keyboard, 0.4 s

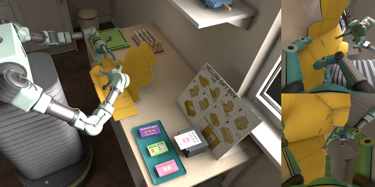R -167 937 1010, -32 52 79, -22 -85 47, 140, tips 0 -108 130, 55 32 147, -55 32 147. L -203 966 1188, 54 34 -77, 20 -94 -28, 78, tips 0 -28 102, 47 -27 147, -49 -32 144. Base. Camera 1036, 1 74 67, 100 -2 0

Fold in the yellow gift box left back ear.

R> d1 z2 thumb 0 6 3 L> d41 f3 s8 i2 q3 j2
